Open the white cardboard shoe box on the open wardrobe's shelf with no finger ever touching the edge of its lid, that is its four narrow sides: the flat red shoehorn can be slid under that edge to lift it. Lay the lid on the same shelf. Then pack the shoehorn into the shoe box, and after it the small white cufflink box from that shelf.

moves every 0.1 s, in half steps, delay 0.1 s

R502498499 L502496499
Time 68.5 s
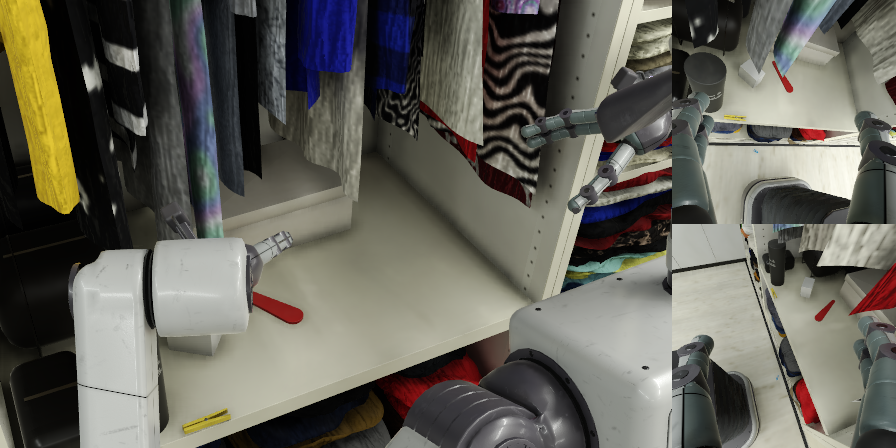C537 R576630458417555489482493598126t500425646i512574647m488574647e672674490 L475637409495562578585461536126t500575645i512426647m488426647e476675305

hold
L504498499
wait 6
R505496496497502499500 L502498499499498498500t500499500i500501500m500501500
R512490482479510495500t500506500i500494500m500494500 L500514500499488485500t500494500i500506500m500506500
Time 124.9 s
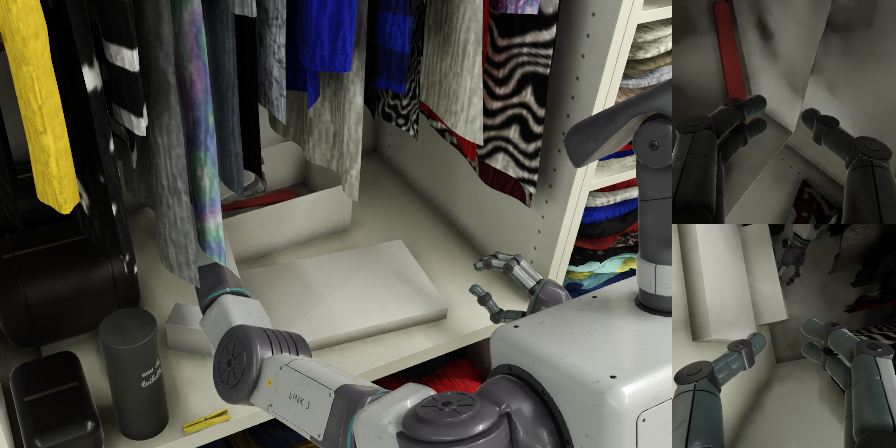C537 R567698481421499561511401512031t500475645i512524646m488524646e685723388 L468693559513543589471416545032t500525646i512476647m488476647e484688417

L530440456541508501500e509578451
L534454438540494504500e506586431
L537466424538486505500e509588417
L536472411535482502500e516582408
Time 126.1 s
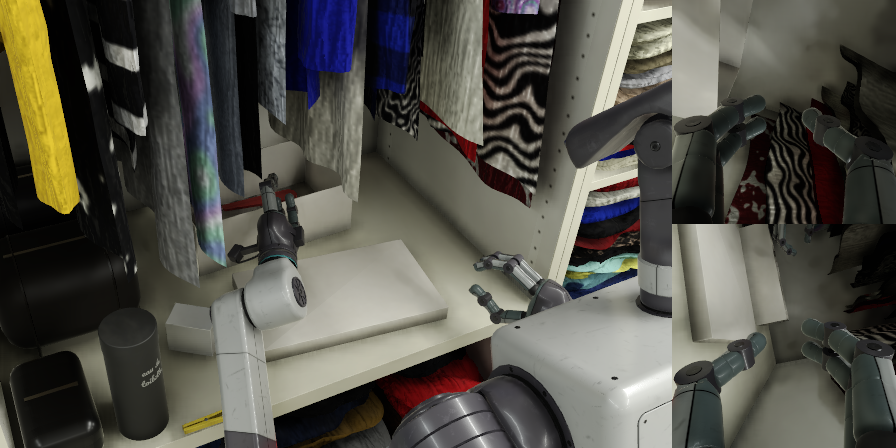C537 R567698481421499561511401512031t500475645i512524646m488524646e685723389 L484681511496483599467407483033t500525646i512475647m488476647e490723365

L515500460525506497500t500506500i500495500m500494500e367394444
L514500452528508496500t500511500i500489500m500489500e391396456
L517496440531512490500t500516500i500484500m500484500
L513492428528514483500t500517500i500482500m500482500
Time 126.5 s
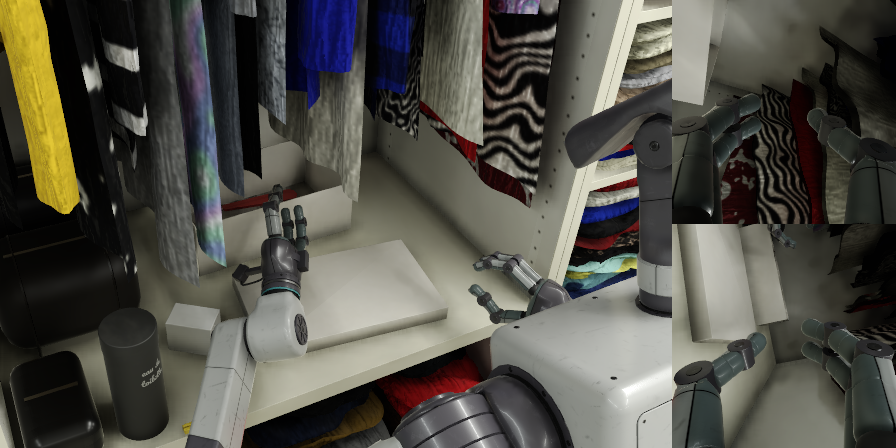C537 R567698481421499561511401512031t500475645i512524646m488524646e685723389 L487681501501464593461414467052t500535646i512466647m488466647e468704354

L504492428516514475500t500513500
L491490433503510469500
L480490437493504464500
L473494442487500460500
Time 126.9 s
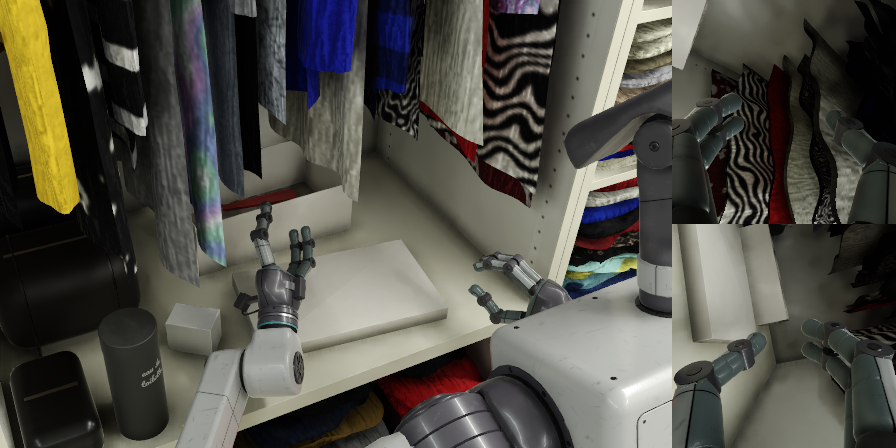C537 R567698481421499561511401512031t500475645i512524646m488524646e685723389 L485680486498461592441427467077t500548646i512454647m488454647e465696341

L473498448487494456500
L477502457489486455500
L481506467492478458500
L483508472495472459500e543554490
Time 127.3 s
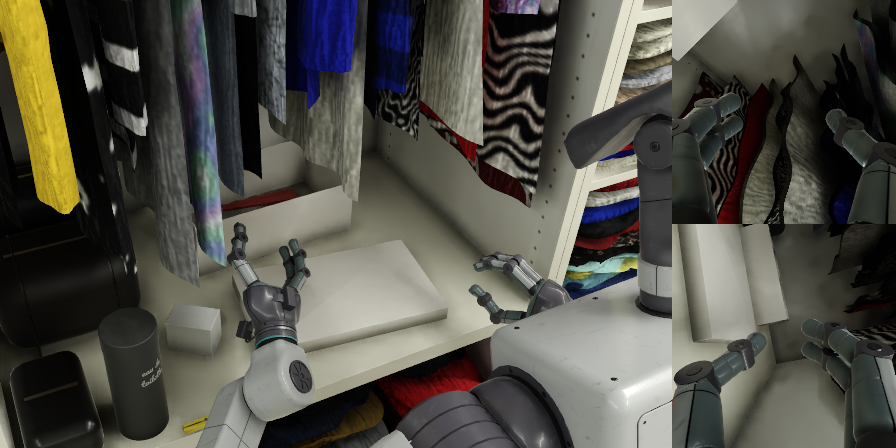C537 R567698481421499561511401512031t500475645i512524646m488524646e685723389 L479681476479472594422447467077t500548646i512453647m488453647e469697330

L488512479497468460500e543560507
L489514483497464460500
L491512487498462462500
L494514490499462464500
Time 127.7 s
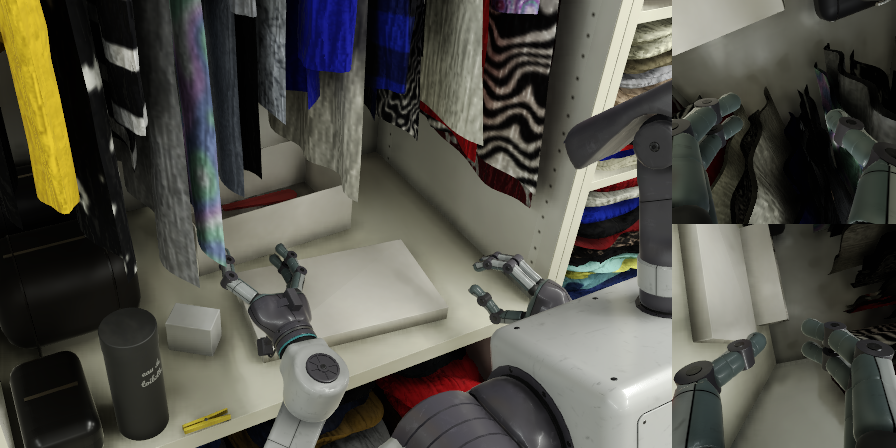C537 R567698481421499561511401512031t500475645i512524646m488524646e685723389 L475684472450485585420469448078t500548646i512453647m488453647e479710334

L493514492500464466500
L492514495497464465500
L492516495496464463500
L490518495494466464500
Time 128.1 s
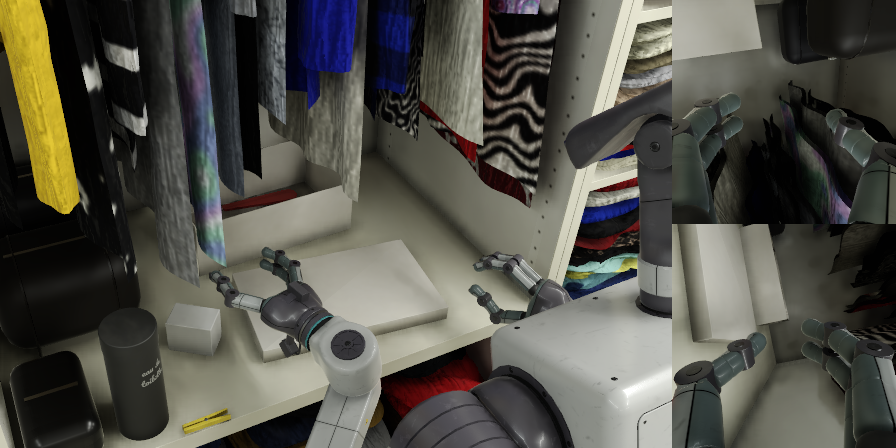C537 R567698481421499561511401512031t500475645i512524646m488524646e685723389 L472689471428503569431488428078t500548646i512453647m488453647e492724347

L486520497494466464500
L483520496494466462500
L483520496491468461500
L482522498491470461500
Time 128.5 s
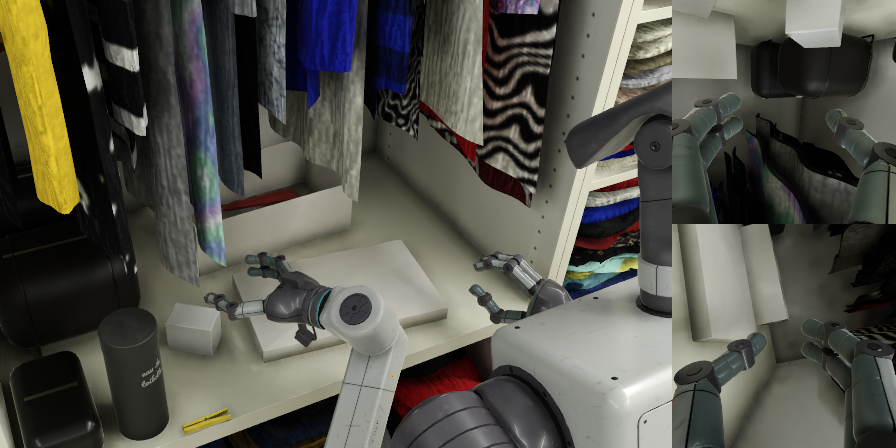C537 R567698482421499561511401512031t500475645i512524646m488524646e685723389 L468695470418528549449501414078t500548646i512453647m488453647e505731363

L478524500490470459500
L478526500490470459500
L476528499489472459500
L474528499488472458500
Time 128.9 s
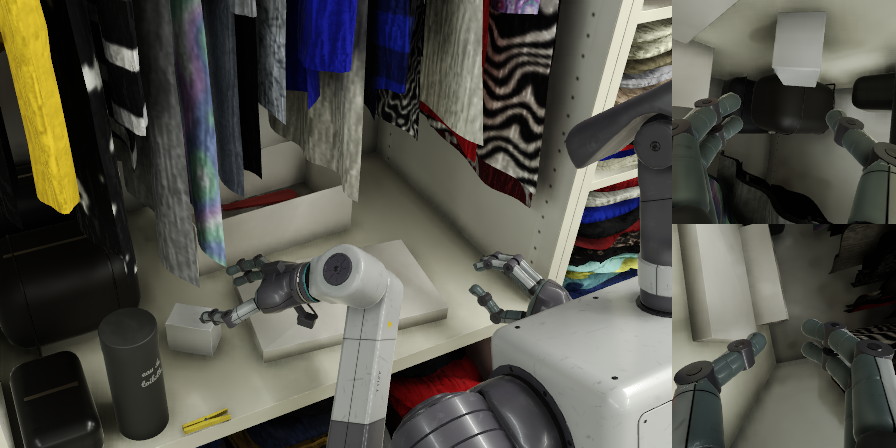C537 R567698482421499561511401512031t500475645i512524646m488524646e685723389 L464702469422556529470507405078t500548646i512453647m488453647e513731381

L481520501491480467500
L494508500496490484500
hold
hold
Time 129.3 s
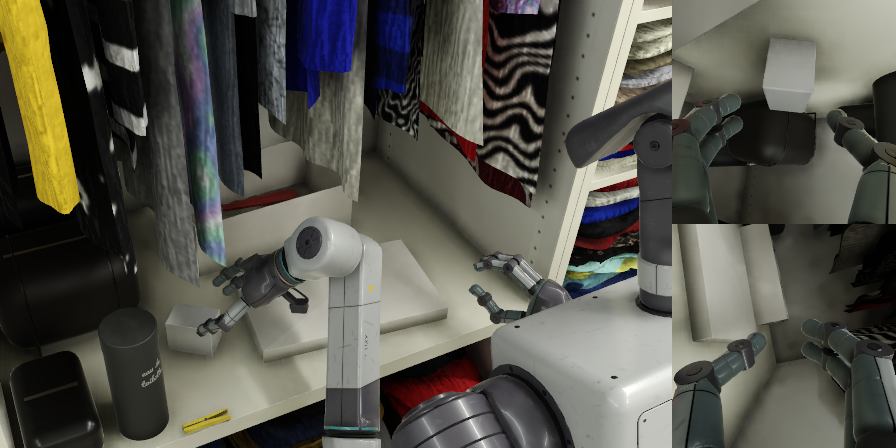C537 R567698481421499561511401512031t500475645i512524646m488524646e685723389 L461705469429568519480507402078t500548646i512453647m488453647e516729389

hold
L489510500496500495500
L477524502492500490500t500497500i500502500m500502500
L474530504494500490500i500501500m500501500
L474530504495500491500t500492500i500505500m500505500
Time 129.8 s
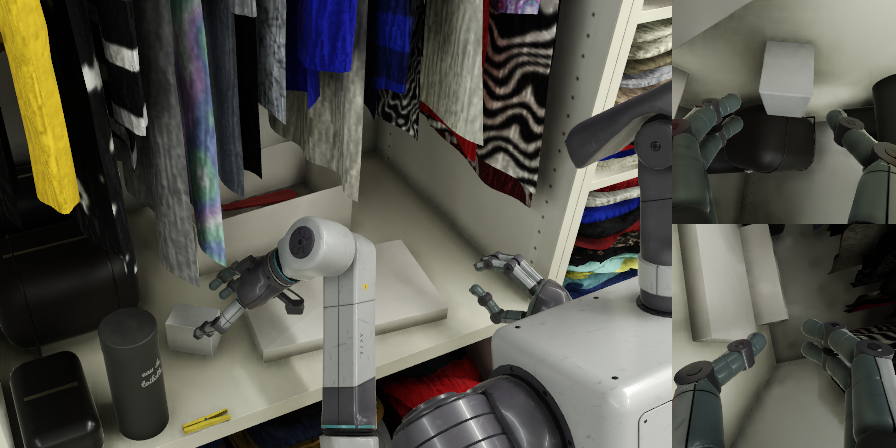C537 R567698482421499561511401512031t500475645i512524646m488524646e685723389 L458709470432571516480504402076t500547646i512454647m488454647e515728390

L474528504496500495500t500501500i500500499m500500499
L474526504t500494499i500506499m500506499
L485516501t500501500i500501500m500501500
L496502500500500500500
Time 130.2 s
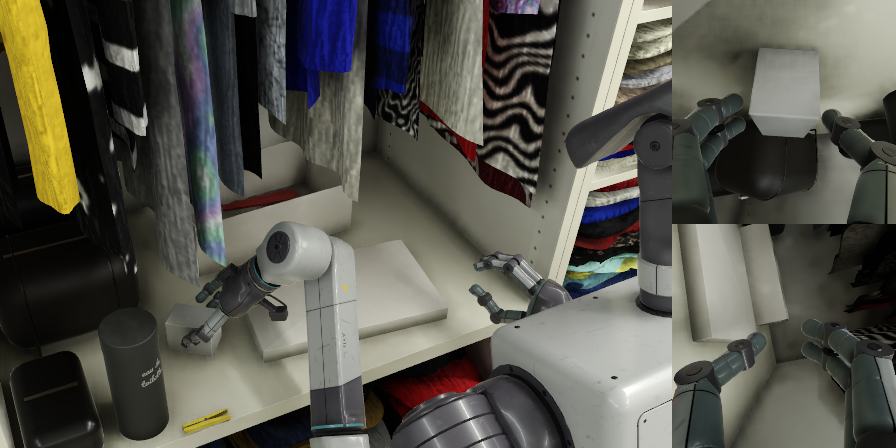C537 R567698482421499561511401512031t500475645i512524646m488524646e685723389 L453716471434574515481502402067t500542645i512458646m488458646e514728389

hold
Lt500497500i500503500m500503500
Lt500495500i500505500m500505500
Li500505500m500505500
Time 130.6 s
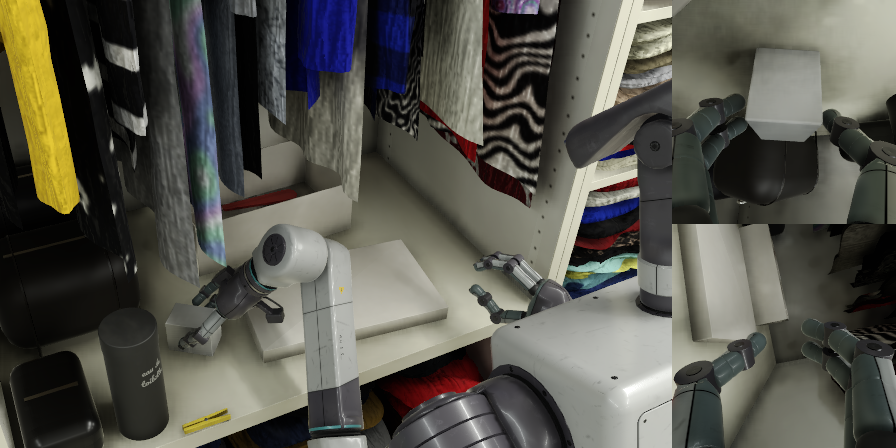C537 R567698482421499561511401512031t500475645i512524646m488524646e685723389 L453716471434574515481502402064t500541646i512460647m488459647e514728389

Lt500495500i500505500m500505500
Lt500495500i500505500m500505500
Lt500495500i500505500m500505500
Lt500495500i500505500m500505500
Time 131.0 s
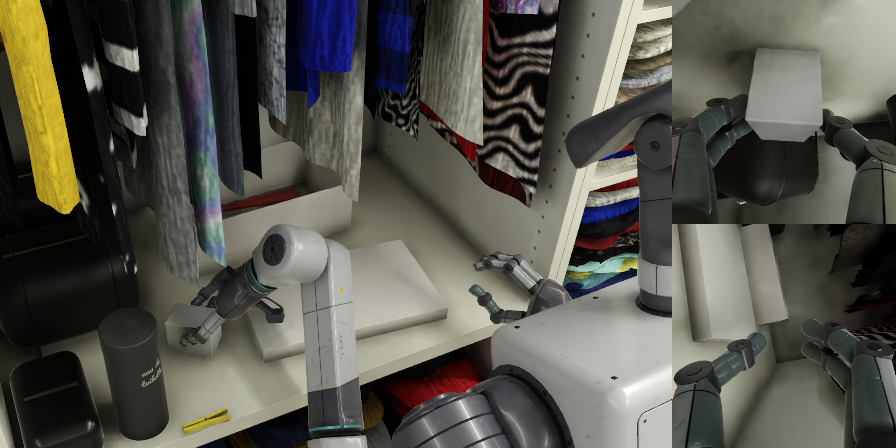C537 R567698482421499561511401512031t500475645i512524646m488524646e685723389 L453716471434574515481502402053t500535646i512465647m488465647e514728389

Lt500494500i500505500m500505500
Lt500494500i500505500m500505500
Lt500499500i500501500m500501500
Lt500493498i500505499m500505499
Lt500487496i500510498m500510498
Lt500482495i500513497m500513497
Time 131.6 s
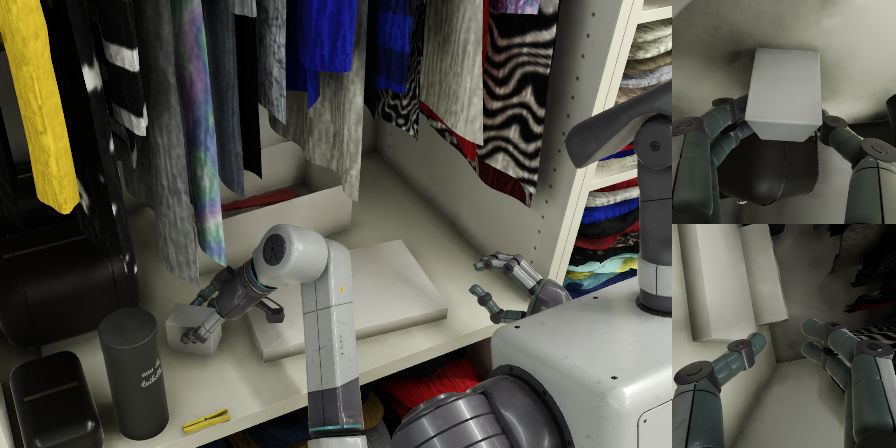C537 R567698482421499561511401512031t500475645i512524646m488524646e685723389 L453716471434574515481502402045t500531646i512468647m488468647e514728389

Li500513497
Lt500483495i500514497m500514497
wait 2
L505464507503504507500
L508434514506510517500e479490506
L511430522512514525500e475492497
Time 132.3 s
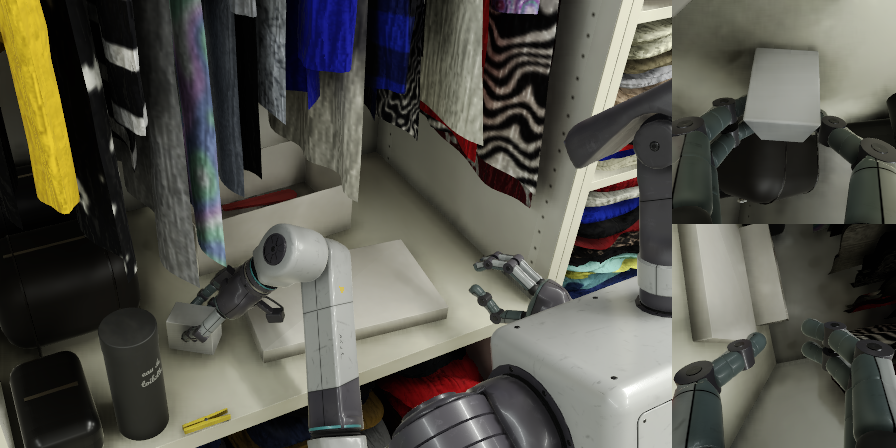C537 R567698482421499561511401512031t500475645i512524646m488524646e685723389 L453711472432571517478503402044t500530645i512469647m488469647e512727390

L512444525513516529500
L512454530513518529500
L512454536513520527500
L514456542514522525500
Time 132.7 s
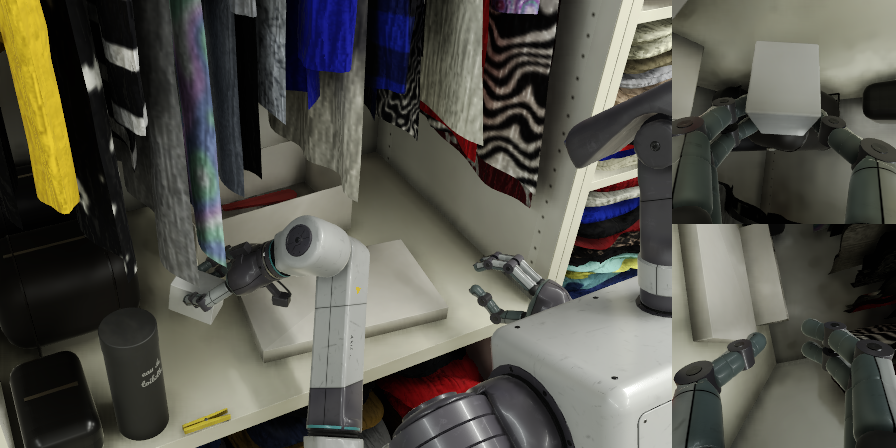C537 R567698482421499561511401512031t500475645i512524646m488524646e685723389 L455700479422554532466506406044t500530645i512469647m488469647e507727387

L515456550513524523500
L515460556513528516500
L516462563511530513500
L511462568511530511500
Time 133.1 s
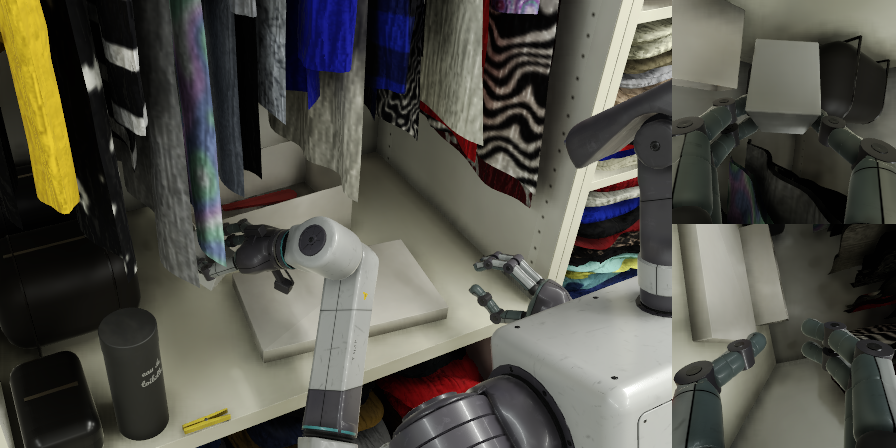C537 R567698482421499561511401512031t500475645i512524646m488524646e685723389 L458691491423539551448508415044t500530645i512469647m488469647e503725387

L507468573509530507500
L500472577507530508500
L494478578505528509500
L488480580505528509500
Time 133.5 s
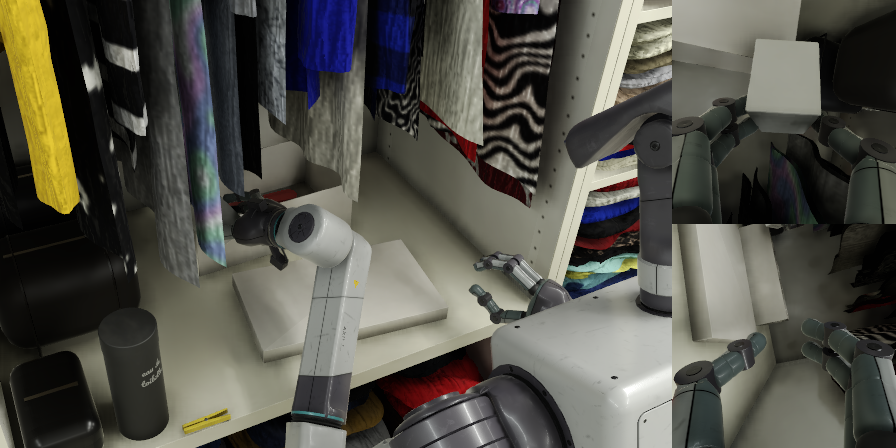C537 R567698482421499561511401512031t500475645i512524646m488524646e685723389 L459685507433531568431508428044t500530645i512469647m488469647e499721392

L484482581505526507500
L482486580503526507500
L482488576503524507500
L488492547
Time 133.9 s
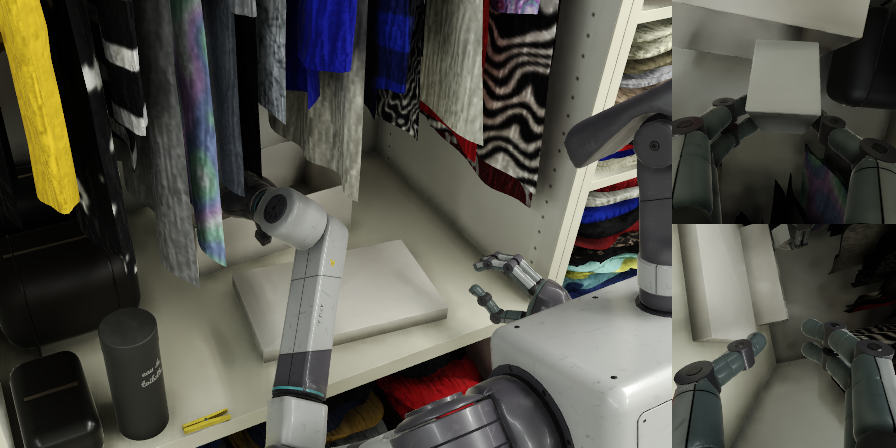C537 R567698482421499561511401512031t500475645i512524646m488524646e685723388 L456682525446526580418506443044t500530645i512469647m488469647e493714398

L497494514501506502500
L502496499
hold
L499500503t500482495i500515496m500515496
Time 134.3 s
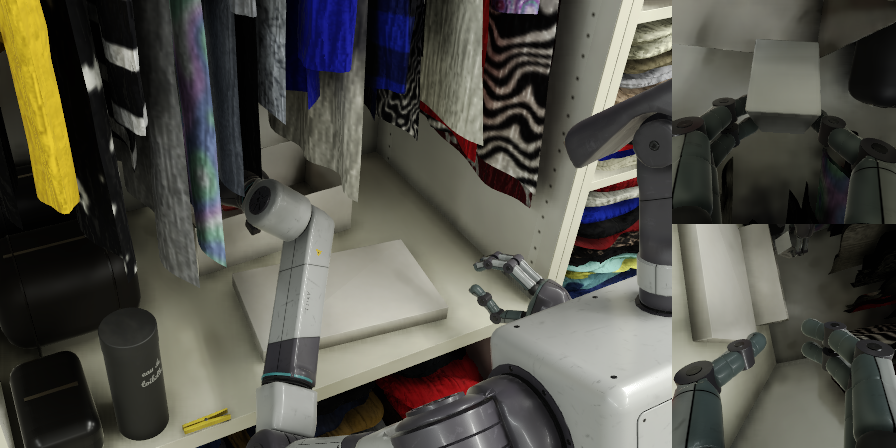C537 R567698481421499561511401512031t500475645i512524646m488524646e685723388 L455681529449525582416505446044t500530645i512469647m488469647e492713399

L498514518492502495500t500481494i500516496m500516496
L496530534483504489500
L495538538476504488500i500516496
L496542534474504489500
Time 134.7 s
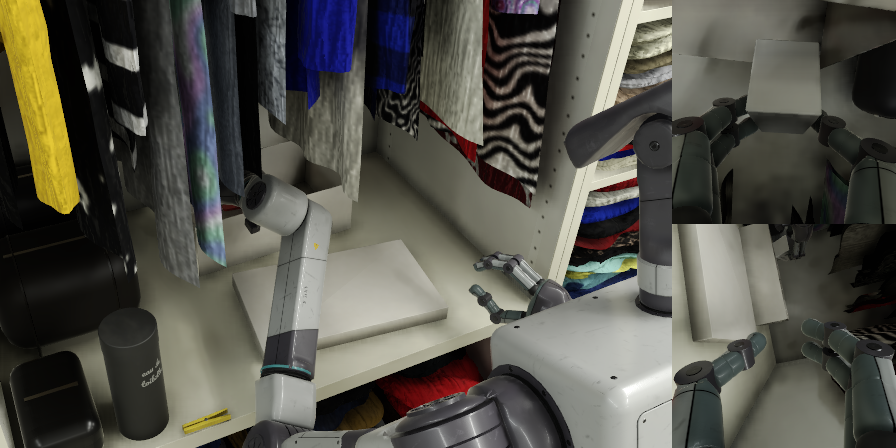C537 R567698482421499561511401512031t500475645i512524646m488524646e685723388 L454687535452534581415505447044t500530645i512469646m488469646e492709404

L499542526475506486500
L501544519475506486500
L502544516473504487500
L504544516473504487500
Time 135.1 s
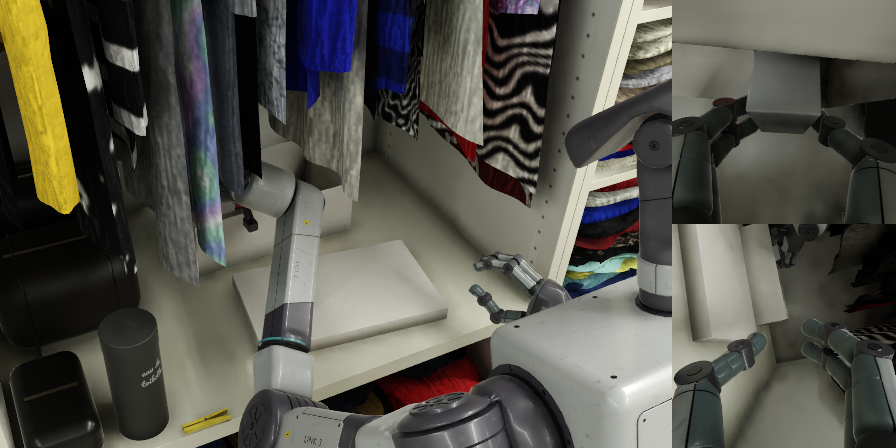C537 R567698481421499561511401512031t500475645i512524646m488524646e685723388 L453697540459553574414503450044t500530645i512469646m488469646e492703411

L508544516473504487500
L508542514473504487500
L507530508481502490500
L503520501487502494500
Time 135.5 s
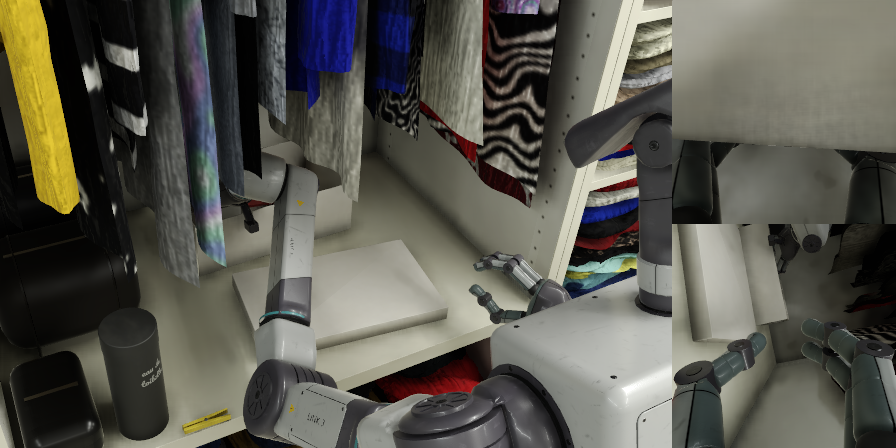C537 R567698482421499561511401512031t500475645i512524646m488524646e685723388 L455708544467570563412502452044t500530645i512469646m488469646e494697418

L502516499492500495500
L502510499494500496500
L501506497495500498500
hold
